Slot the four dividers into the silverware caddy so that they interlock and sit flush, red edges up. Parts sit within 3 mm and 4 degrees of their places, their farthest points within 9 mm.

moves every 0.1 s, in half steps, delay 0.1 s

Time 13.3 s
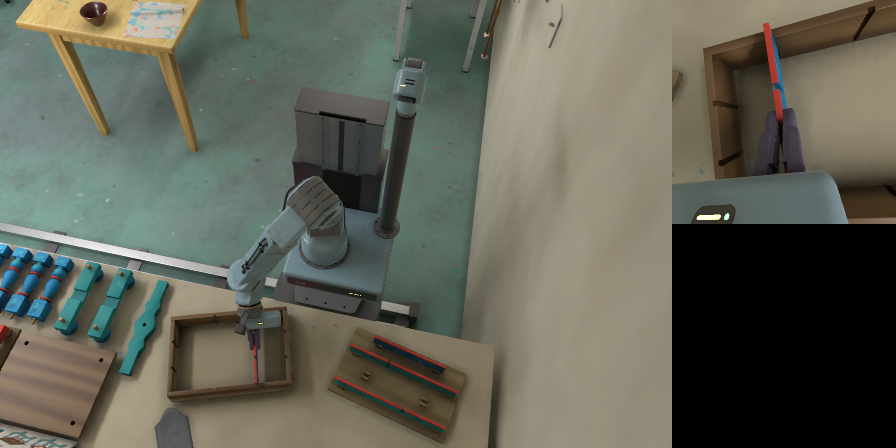C558 R457878387509570430401501488005e496774435

R500518500
R500510500
hold
hold
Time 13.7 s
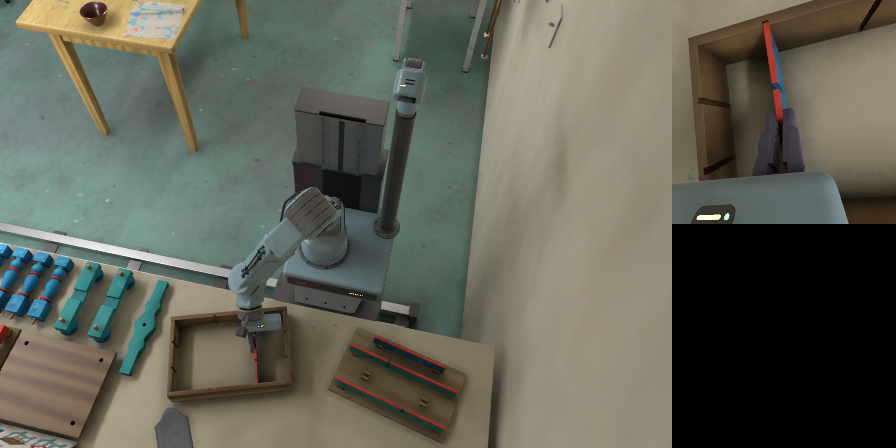C558 R457881387509570429401501488005e495776433

hold
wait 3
R500500500500500500516
hold
hold
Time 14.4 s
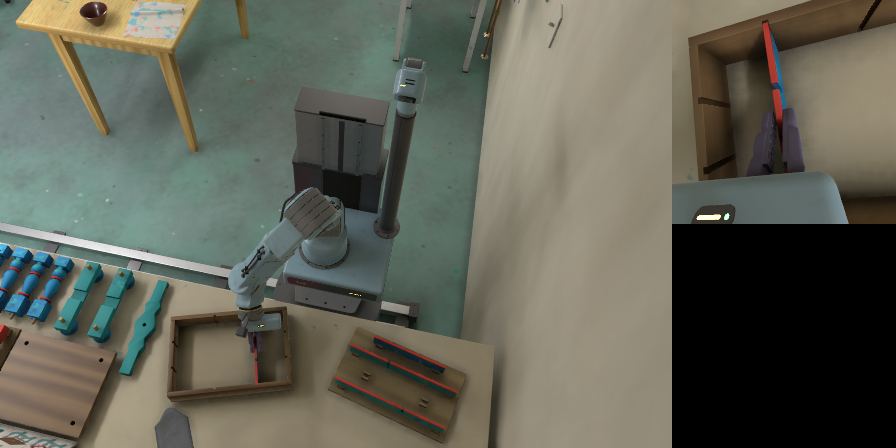C558 R457881388509570429401501489014e495776433

hold
hold
R498496499
R496488499
R498472499e514486525
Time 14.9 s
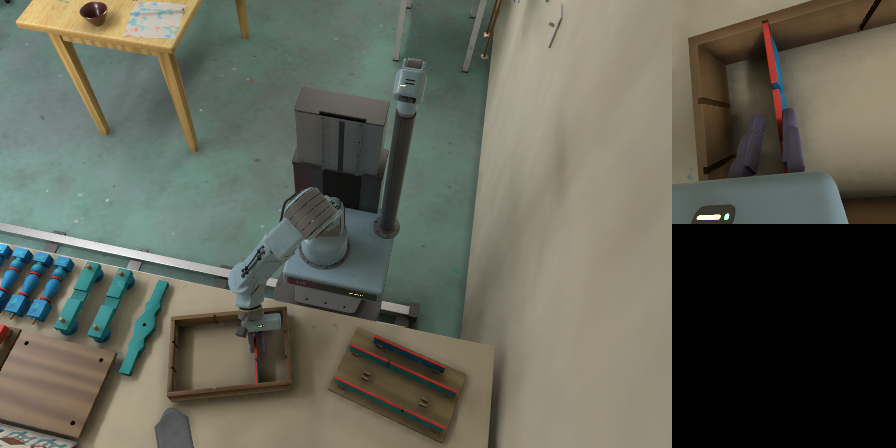C558 R457880387509570429401501488022e495776433

R502458499
R514448495500496500500
R526446488500490500500
R547458480500482500500
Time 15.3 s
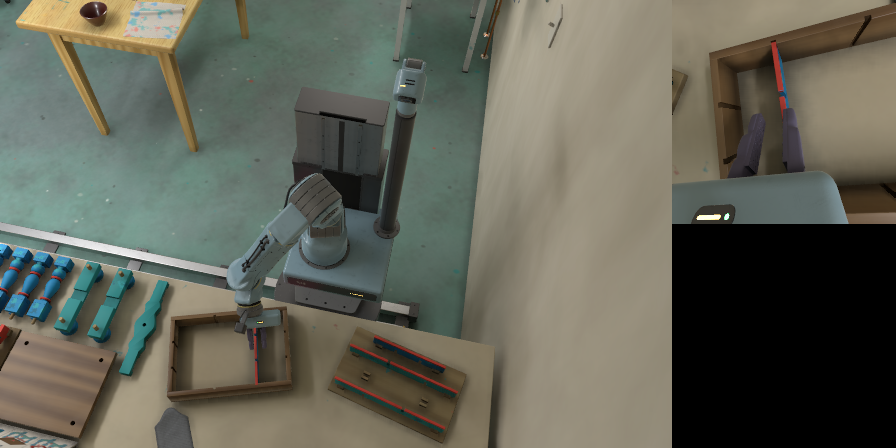C558 R459870387511570429401501486022e499769445

R566476472500476500500
R587490464500470500500
R603496458498464499500
R612500454498458499500
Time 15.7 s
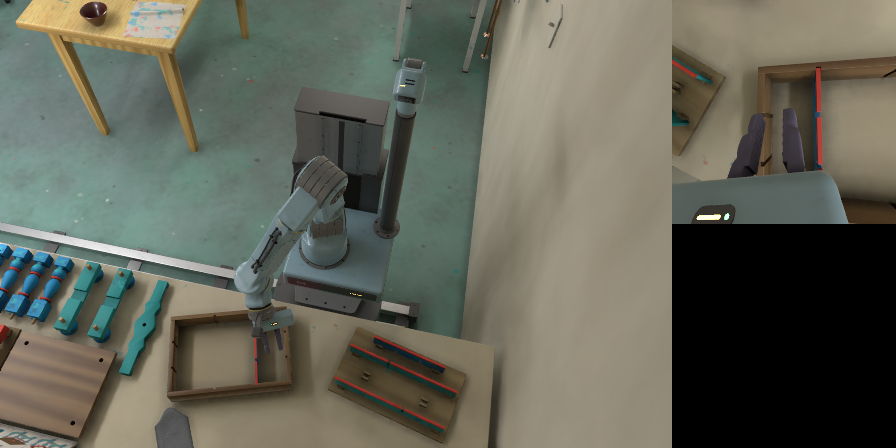C558 R472866381522570432405501470022e502768449

R612500454500458500500e531510477
R614500455500458500500e534512474
R616500455498458499500e533516472
R614500455499458498500e534518468
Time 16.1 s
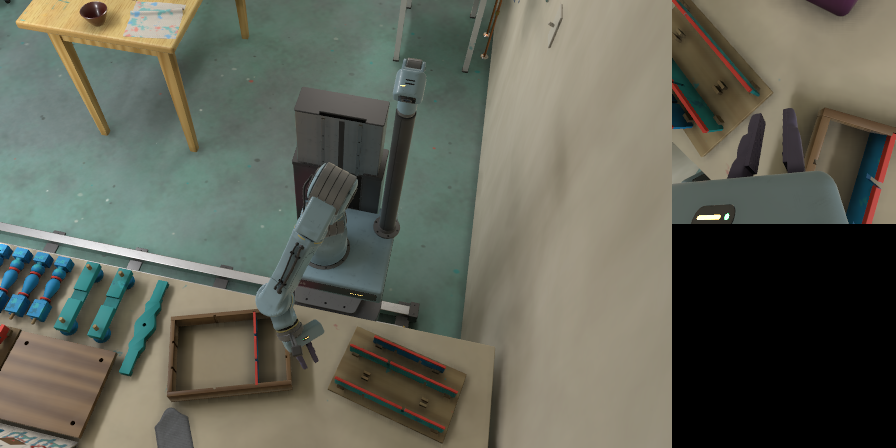C558 R497866371542570442419501442022e509770445

R614500456501458498500
R607500459498460499500
R599500463498464499500
R581500468500470500500
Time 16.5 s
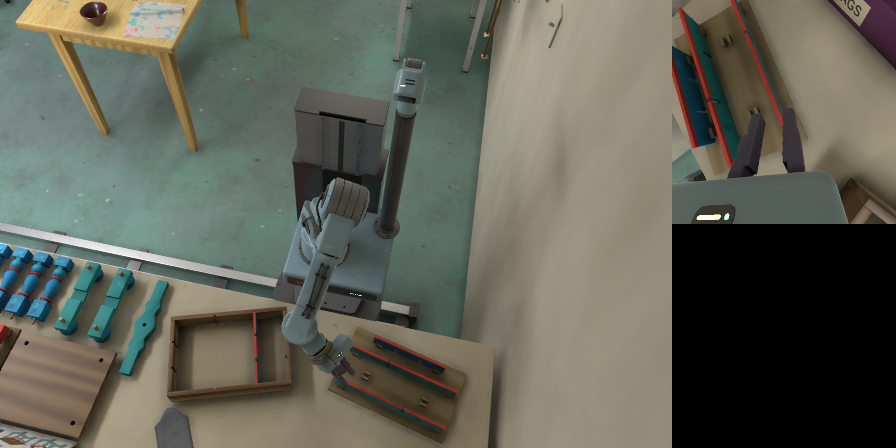C558 R525866361560569460444501417022e517775436

R563502476500476500500
R540506484499484498500
R523510492499492498500
R509512496
